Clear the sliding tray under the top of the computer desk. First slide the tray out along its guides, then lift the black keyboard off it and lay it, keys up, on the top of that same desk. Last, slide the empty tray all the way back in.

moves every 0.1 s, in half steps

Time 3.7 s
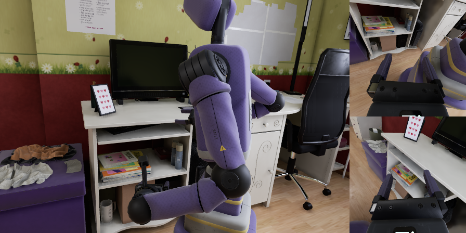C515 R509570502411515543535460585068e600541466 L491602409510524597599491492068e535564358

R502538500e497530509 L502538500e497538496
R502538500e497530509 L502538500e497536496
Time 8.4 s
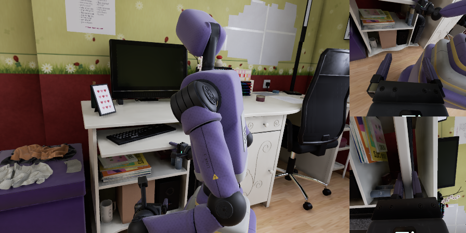C515 R501614517423500564500400500017e577579466 L491617410510524597599491492068e534578355

R537504413
R534504422
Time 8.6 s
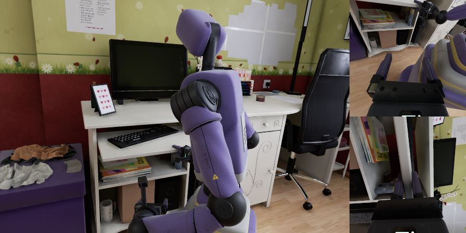C515 R506614508423500564500400500017e580577460 L491617409510524597599491492068e534578355

R528504433
R522504450
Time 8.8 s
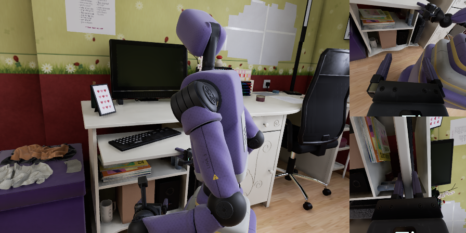C515 R509614501423500564500400500017e583575456 L491617409510524597599491492068e534578355

R515504465500498500525
R509504480
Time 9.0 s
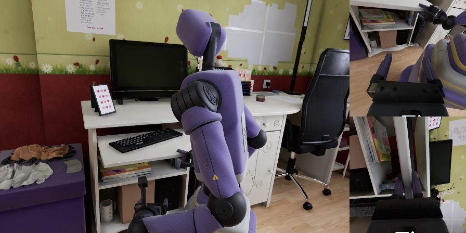C515 R510614497423500564500400500017e584574454 L491617409510524597599491492068e534578355

hold
hold
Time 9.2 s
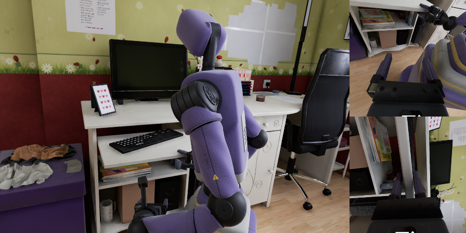C515 R511615496423500564500400500031e584574454 L491617409510524597599491492068e534578355

hold
hold
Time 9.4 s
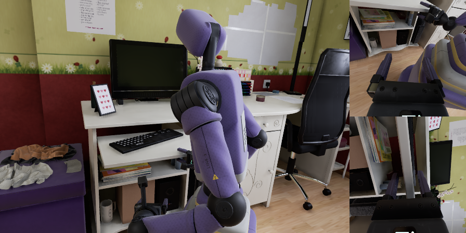C515 R511615496423500564500400500042e584574454 L491617409510524597599491492068e534578355

R504500497
R516500487
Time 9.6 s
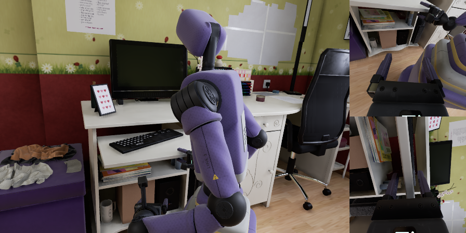C515 R511615496423500564500400500042e584574454 L491617409510524597599492492068e534578355

R530498475
R541494465502500498500
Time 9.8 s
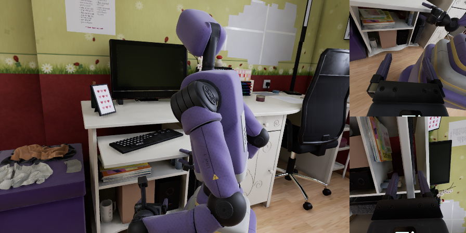C515 R514614493423500564500400500042e586572453 L491617409510524597599491492068e534578355

R542488461507500493500
R530472461516500483500
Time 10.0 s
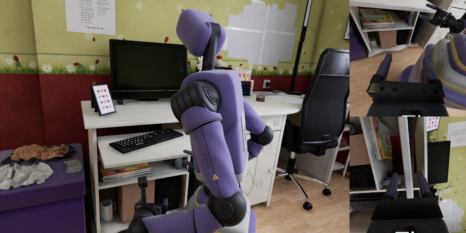C515 R519613489423501564497400498042e588569451 L491617409510524597599492492068e534578355

R513454466526498476526
R491446479534492472500
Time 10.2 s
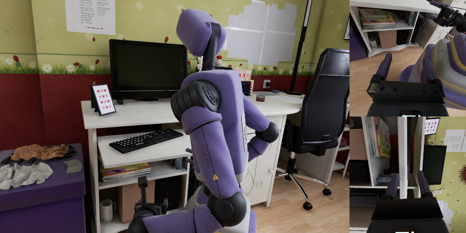C515 R520609485423502563488401489045e591564446 L491617409510524597599491492068e534578355

R469444495538486474500
R449444510545476475500
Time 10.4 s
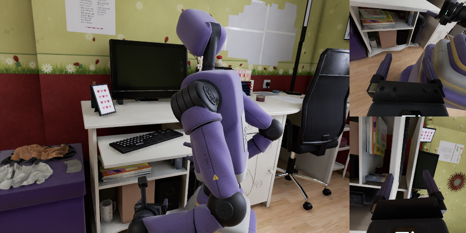C515 R517603484420502560478406474068e592561445 L491617409510524597599491492068e534578355

R434444521549470476500
R429446525553470477500
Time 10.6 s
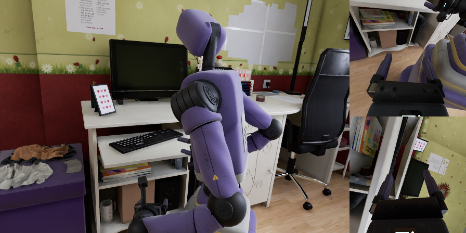C515 R510597486414500550474415455068e593562448 L491617409510524597599491492068e534578355

R431448525555470477500
R435452525557474477500
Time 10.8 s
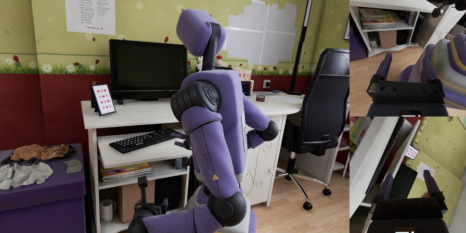C515 R502591489408498540473429435068e592565453 L491617409510524597599491492068e534578355

R439456524557478479500
R443460521560480480500
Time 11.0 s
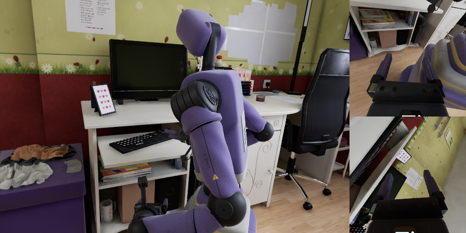C515 R497587491406498534474442423068e590568459 L491617409510524597599491492068e534578355

R445464521560482480500
R447466523560484480500
